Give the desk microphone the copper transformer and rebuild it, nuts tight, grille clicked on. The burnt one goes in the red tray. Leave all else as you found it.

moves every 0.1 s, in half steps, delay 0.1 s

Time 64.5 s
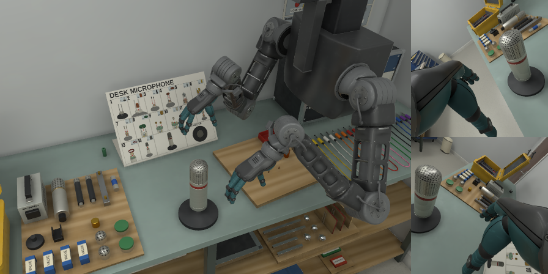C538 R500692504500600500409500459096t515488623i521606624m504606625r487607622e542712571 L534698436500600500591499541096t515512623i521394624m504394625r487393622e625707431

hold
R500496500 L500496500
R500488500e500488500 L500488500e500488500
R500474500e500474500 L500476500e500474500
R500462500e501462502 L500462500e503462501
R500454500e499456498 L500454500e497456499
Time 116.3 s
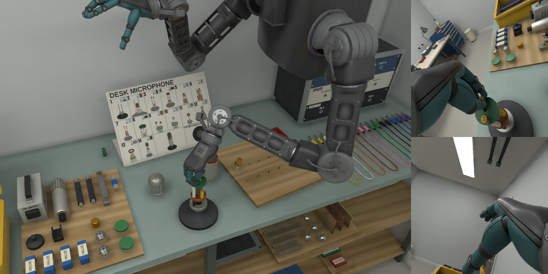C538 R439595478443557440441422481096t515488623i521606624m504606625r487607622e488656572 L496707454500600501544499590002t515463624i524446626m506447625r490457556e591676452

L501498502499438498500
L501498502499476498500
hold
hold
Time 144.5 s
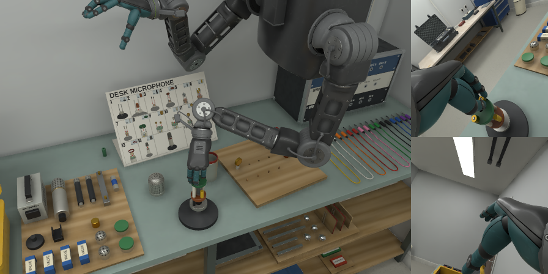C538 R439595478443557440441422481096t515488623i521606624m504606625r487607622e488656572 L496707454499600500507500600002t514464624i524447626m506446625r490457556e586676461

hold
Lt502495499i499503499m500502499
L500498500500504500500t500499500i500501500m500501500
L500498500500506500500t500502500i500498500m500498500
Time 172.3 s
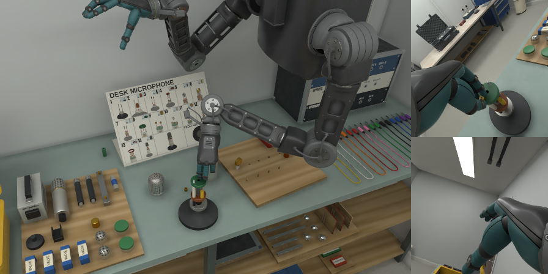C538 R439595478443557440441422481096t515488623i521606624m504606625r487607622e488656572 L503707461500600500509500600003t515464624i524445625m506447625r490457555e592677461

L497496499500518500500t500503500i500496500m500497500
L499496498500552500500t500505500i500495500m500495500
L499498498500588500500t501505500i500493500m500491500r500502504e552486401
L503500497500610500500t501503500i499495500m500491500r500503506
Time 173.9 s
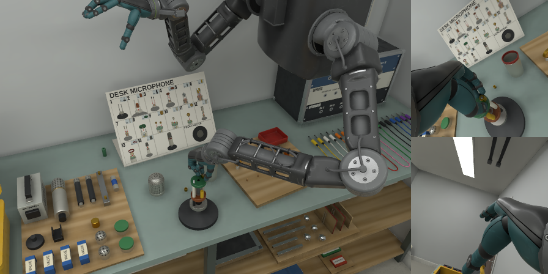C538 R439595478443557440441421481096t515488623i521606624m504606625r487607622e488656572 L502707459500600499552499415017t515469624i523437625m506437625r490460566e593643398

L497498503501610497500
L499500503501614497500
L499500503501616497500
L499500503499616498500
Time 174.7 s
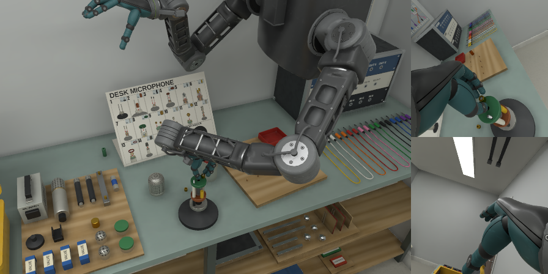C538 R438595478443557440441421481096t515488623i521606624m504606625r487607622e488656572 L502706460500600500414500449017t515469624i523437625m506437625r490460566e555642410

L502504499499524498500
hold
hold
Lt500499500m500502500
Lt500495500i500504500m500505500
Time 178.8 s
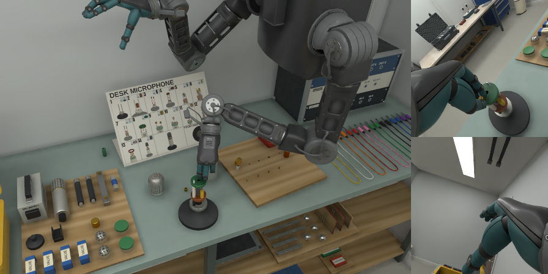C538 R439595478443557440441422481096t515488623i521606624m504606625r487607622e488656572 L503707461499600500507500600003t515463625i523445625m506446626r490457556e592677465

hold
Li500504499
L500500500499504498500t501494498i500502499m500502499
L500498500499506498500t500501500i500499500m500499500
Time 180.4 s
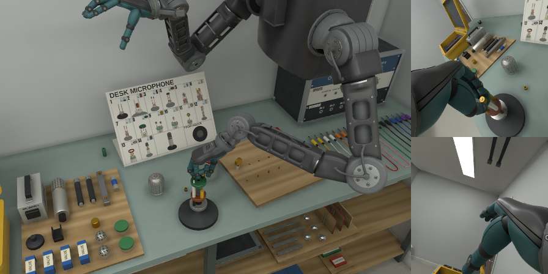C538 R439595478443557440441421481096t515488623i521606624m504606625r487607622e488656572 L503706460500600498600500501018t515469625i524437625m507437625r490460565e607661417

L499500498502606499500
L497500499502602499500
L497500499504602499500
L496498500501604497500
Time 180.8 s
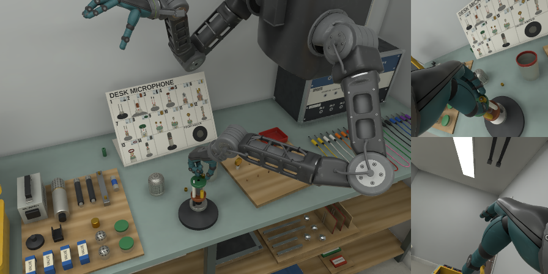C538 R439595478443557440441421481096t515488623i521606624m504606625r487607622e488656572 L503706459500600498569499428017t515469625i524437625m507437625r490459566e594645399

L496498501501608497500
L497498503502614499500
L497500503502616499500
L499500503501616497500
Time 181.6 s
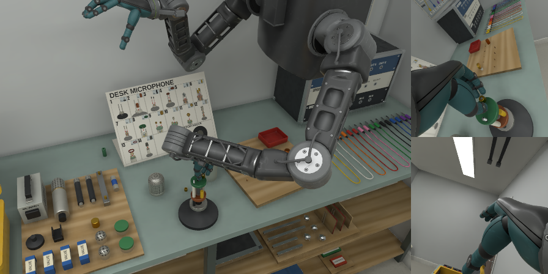C538 R438595478443557440441421481096t515488623i521606624m504606625r487607622e488656572 L502706460499600500436499423017t515469625i524437625m507437625r490459566e562644407

L499502503497554497500
L500504500497526499500
hold
hold
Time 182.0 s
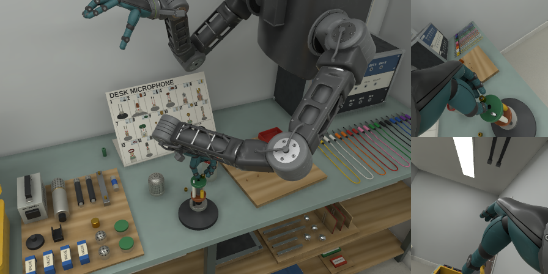C538 R439595478443557440441422481096t515488623i521606624m504606625r487607622e488656572 L502707460500600500409499458017t515469625i524437625m507437625r490459566e553643411

hold
hold
Lt500494499i500504500m500505500
hold
Lt500494500i500504500m500505500
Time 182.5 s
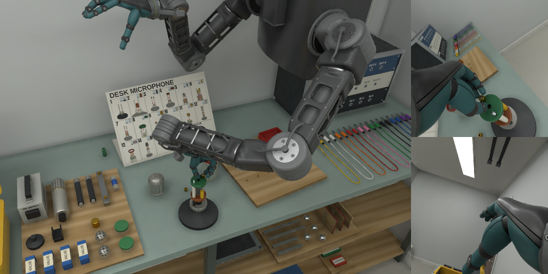C538 R439595478443557440441422481096t515488623i521606624m504606625r487607622e488656572 L502707460500600500409499458013t515467624i524439625m507439625r490459566e553643411

Lt500496500i500504500m500505500
Lt500496500i500505500m500505500
Lt500501500i499500500m500505500
Lm500506500
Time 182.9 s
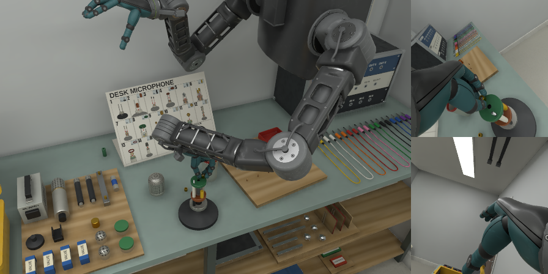C538 R439595478443557440441422481096t515488623i521606624m504606625r487607622e488656572 L502707460500600500409499458005t515463625i525442626m507444626r490459566e553643411

Lt501494499i499503499m499502499
Lt501489497i499506498m499504497r500500497
L499500498t501487496i499508498m499504496
L502500499500478500500t501492497i499506498m500503498r500500497
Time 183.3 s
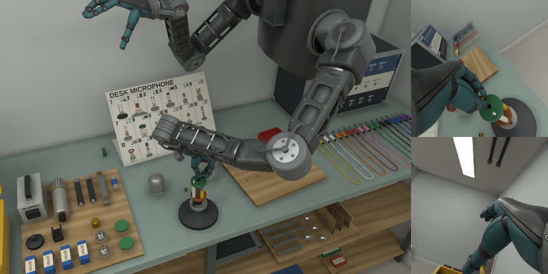C538 R439595478443557440441422481096t515488623i521606624m504606625r487607622e488656572 L502707460500600500409499458003t514462625i524442626m506446625r490459564e553643411

L501500497500436500500r500500497
L501500497500404500500m500501500
L501498497502392499500t502491497m500502499r500500497e582508462
L502498499502390499500t503490497i498506498m500503499r500500497
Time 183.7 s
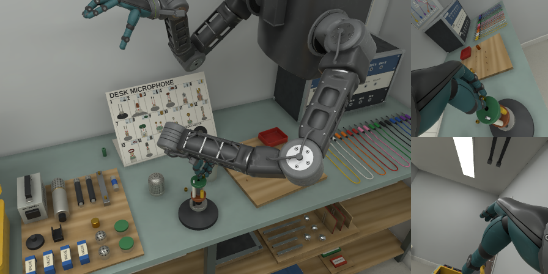C538 R439595478443557440441422481096t515488623i521606624m504606625r487607622e488656572 L502707460500600499437499422003t514463624i524443625m506446625r490459561e560645408

L502498499500390500500t503488496i498507498
L502500499500390500500r500499497
L503500501501390502500
L503500501501392502500
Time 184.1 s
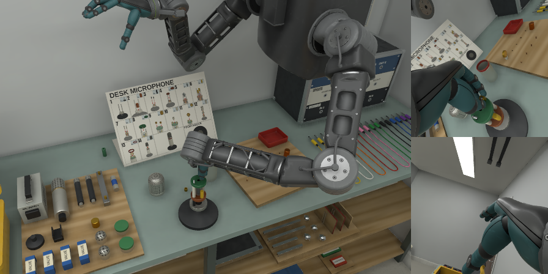C538 R439595478443557440441422481096t515488623i521606624m504606625r487607622e488656572 L502707459501600499509499400002t513462624i524443626m506447625r490459557e578646401

L503498501501398502500r500499499
L503500501503402501500
L501500504501404502500
L501500504501404502500
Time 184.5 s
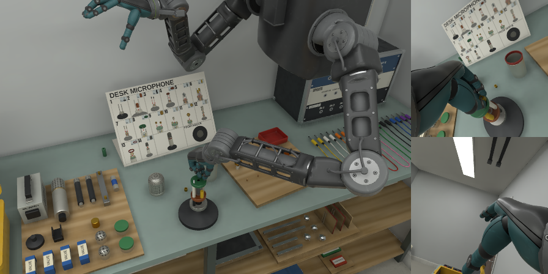C538 R439595478443557440441422481096t515488623i521606624m504606625r487607622e488656572 L503707459502600499577498436002t513462624i524443626m506446625r490458556e597646400

L501498504501398502500
L501498504501392502500
L500498504499390503500t504489497r500499500
L499498503499388503500
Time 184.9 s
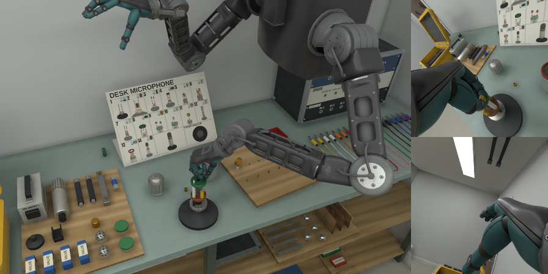C538 R439595478444557440441422481096t515488623i521606624m504606625r487607622e488656572 L503707460501600501600499493002t513462624i524443626m506446625r490458556e604654408

L499498503499388503500
L499498503498388501500
L497500503500388500500
L497500503500388500500e447544630
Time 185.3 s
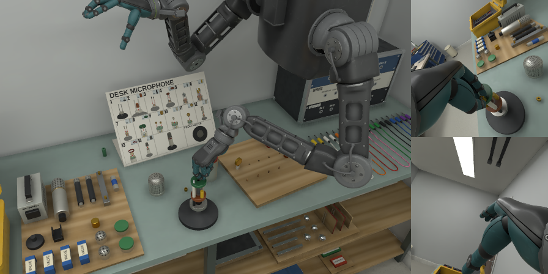C538 R439595478443557440441422481096t515488623i521606624m504606625r487607622e488656572 L503707460501600501577499564003t514463624i524443626m506447625r490457556e605670433

L497500503498390501500t504487495i498507497m500501499
L497500503497394499500
L497498503499428498500
L498498501499468498500
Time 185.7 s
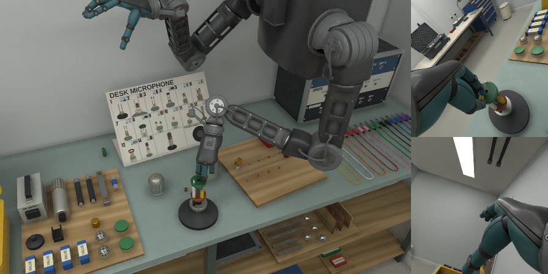C538 R439595478443557440441422481096t515488623i521606624m504606625r487607622e488656572 L503707461500600500514499599003t514462624i523443625m506446625r490457556e594676458

Lt504489497m500502500
Lm500503499
Lt504490497
Lt502495499i499504499m500501500
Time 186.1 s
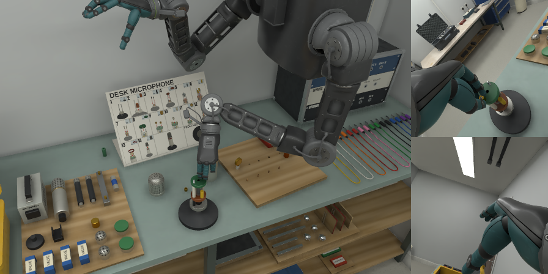C538 R439595478443557440441422481096t515488623i521606624m504606625r487607622e488656572 L503707461501600500508500600003t514462624i523443625m506446625r490457556e591677462

L498498501500504500500t500499500i500501500m500499500
L497498499501508502500t500502500i500498500m500498500
L499498498501510502500t500503500i500496500m500496500
L499498498500528500500t501505500i500494500m500492500r500501502
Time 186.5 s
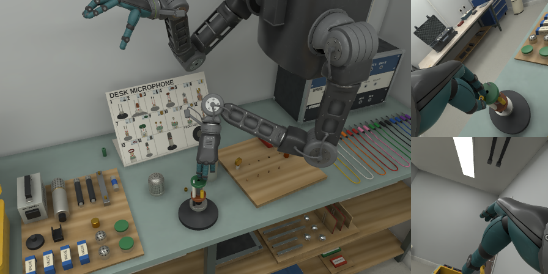C538 R439595478443557440441422481096t515488623i521606624m504606625r487607622e488656572 L503707461500600500511500599006t514464625i524442626m506444625r490457556e592677462

L499498498498566501500t501505499m500492500r500501505e540492425
L502498495500598500500t501503500i500498500m500496500r500501505
L504500494500614500500r500501505
L502500499500616500500r500501505e552452362
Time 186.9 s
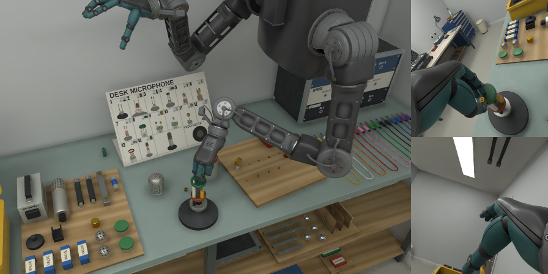C538 R439595478443557440441422481096t515488623i521606624m504606625r487607622e488656572 L503706460501600500557500582018t515469624i524437626m506437625r490458561e598675449

L501500502500616500500r500502504
L499498498500616500500r500501503
L499498498502616499500
L499500498502614499500
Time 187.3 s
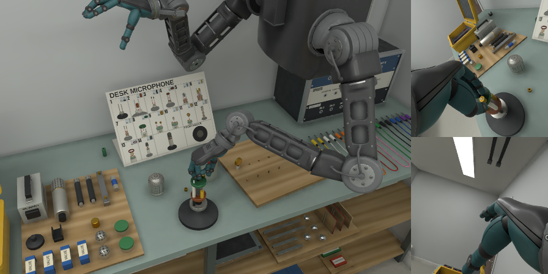C538 R439595478443557440441422481096t515488623i521606624m504606625r487607622e488656572 L503706460501600499599500516017t515469625i524437626m506437625r490460566e606664422

L499500498502608499500
L497500499504602500500
L497500499504598499500
L497500497502598499500
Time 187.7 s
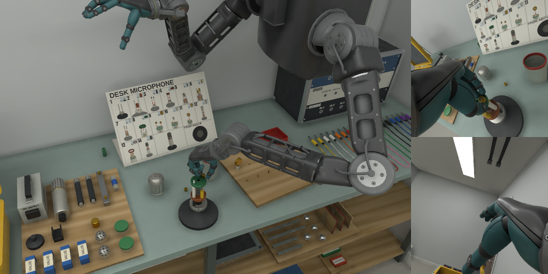C538 R439595478443557440441421481096t515488623i521606624m504606625r487607622e488656572 L503706460500600499584499445017t515469625i524437626m506437625r490460566e601648402

L497498499502600499500
L498498501504602499500
L499498503504606499500
L497500503502612499500
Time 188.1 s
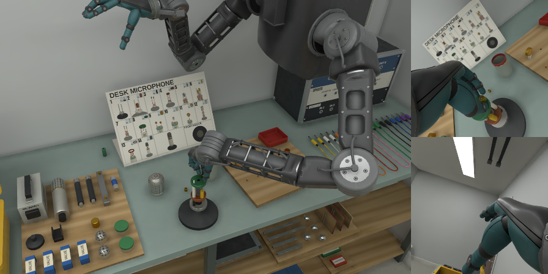C538 R439595478443557440441421481096t515488623i521606624m504606625r487607622e488656572 L502706459500600499520499402017t515469625i524437626m506437625r490460566e584643399

L497500503500616500500
L499498503499618498500
L501498502499616498500
L499500503499616498500
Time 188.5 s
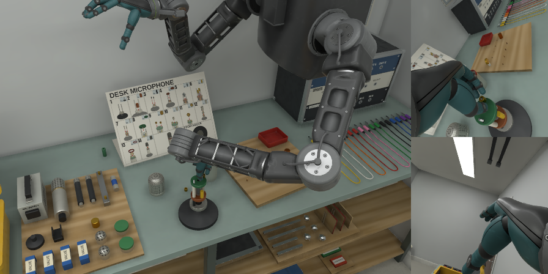C538 R438595478443557440441421481096t515488623i521606624m504606625r487607622e488656572 L502706460499600500444500417017t515469625i524437626m506437625r490460566e564644405

L499502503499600498500
L499502503499570498500
L502502499499538498500
L502502499499516498500
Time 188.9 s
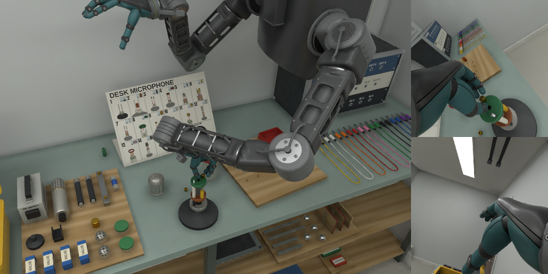C538 R438595478443557440441421481096t515488623i521606624m504606625r487607622e488656572 L502706460500600500411500455017t515469625i524437626m506437625r490460566e554643410

hold
hold
hold
Lt500494500i500506500m500505500
hold
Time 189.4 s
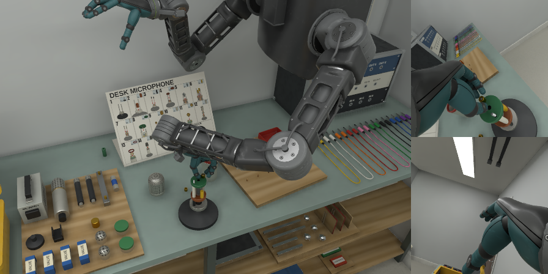C538 R439595478443557440441422481096t515488623i521606624m504606625r487607622e488656572 L502707460501600500409501458017t515469625i524437626m506437625r490460566e553642411

Lt500494500i500506500m500505500
Lt500499500i500506500m500505500
Li500506500m500505500
L500500500i500501499m500505500
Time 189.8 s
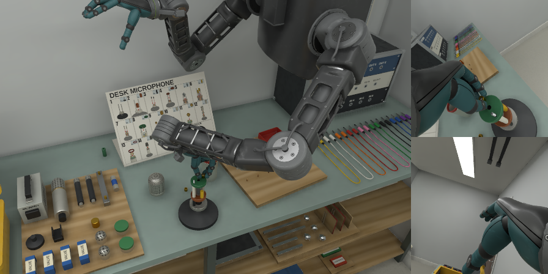C538 R439595478443557440441422481096t515488623i521606624m504606625r487607622e488656572 L502706460501600500409501458007t515465625i524443626m506444626r490460566e553642411

Lt500493498i499503498m500501499
Lt501488497i499505498m500502498r500500498
L497500499500494500500t501487496i499507498r500500497
L500500500500458500500t501490497i499506498
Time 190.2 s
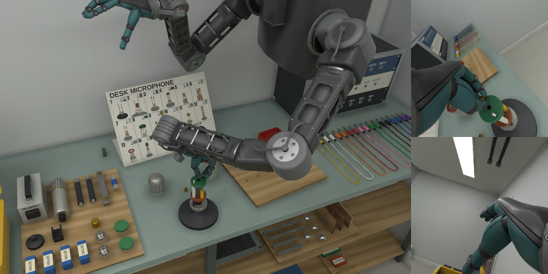C538 R439595478443557440441422481096t515488623i521606624m504606625r487607622e488656572 L502707460501600500409501458004t515464625i524444626m507444625r490460565e553642411

L500500500500418500500m499503498r500500497
L502500499501396502500r500500497e577508460
L500498500501392502500t502491497i498506498m499504498
L500498500501392502500t503490497r500500497
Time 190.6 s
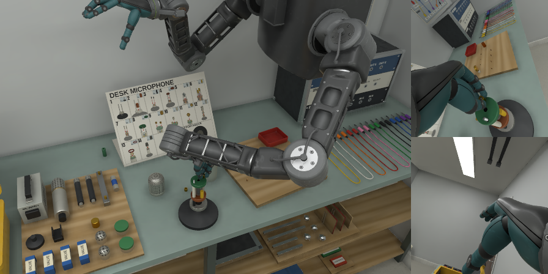C538 R439595478443557440441422481096t515488623i521606624m504606625r487607622e488656572 L502707460500600500445500416003t514463624i525445626m506445625r490460561e562644407

L500500500500390500500m500504498
L500500500501390502500t503489496i498507497r500499497
L500500500501392502500m500504498
L500498500503394501500r500499498
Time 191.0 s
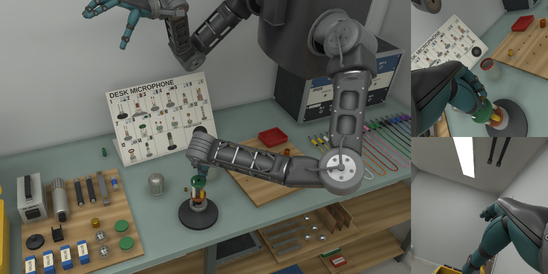C538 R439595478443557440441422481096t515488623i521606624m504606625r487607622e488656572 L502707459500600499519499402002t514462624i524445626m506445624r490459558e581644400

L499498503503398501500t504489497r500499499e576508503
L499498503501402502500e573528521
L499498503501404502500r500499499
L498498501501400502500
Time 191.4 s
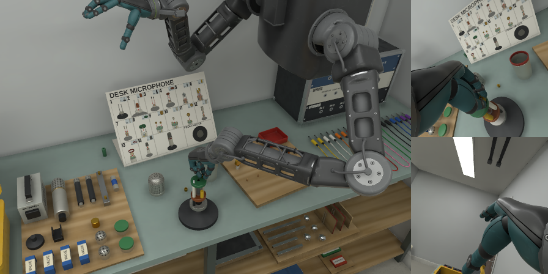C538 R439595478444557440441422481096t515488623i521606624m504606625r487607622e488656572 L503707460500600499578500437002t514463624i524445625m506446624r490458556e597646400

L498498501501396502500
L498498501500390500500
L498498501500388500500
L498498501500388500500
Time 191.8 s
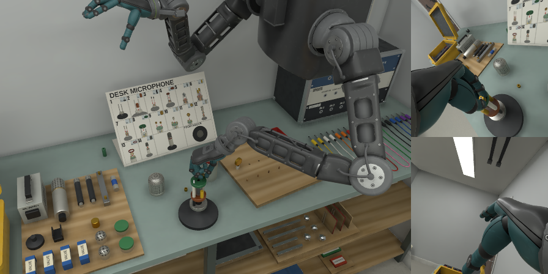C538 R439595478444557440441422481096t515488623i521606624m504606625r487607622e488656572 L503707460500600500600500504002t514463624i524445625m506446624r490457556e607658413

L498500501498388501500
L498500501498388501500
L498498501499390498500
L498500501499390498500
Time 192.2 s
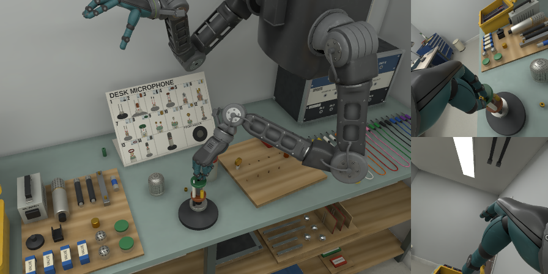C538 R439595478443557440441422481096t515488623i521606624m504606625r487607622e488656572 L503707460499600500569501573002t514463625i524446625m506446624r490457556e605672440

L496500501499390498500t504487496m500502499e426518620
L499500503499412498500
L499498503499454498500
L499498503499486498500
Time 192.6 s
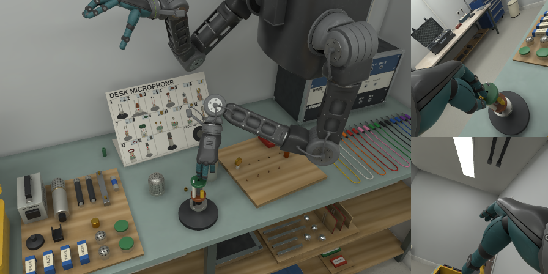C538 R438595478443557440441422481096t515488623i521606624m504606625r487607622e488656572 L503707461499600500509500600002t514463625i524446625m506445624r490457556e594677464

L498500501
hold
Lt503491497i498505498
L500498500500504500500t501497499i499502499m500501499
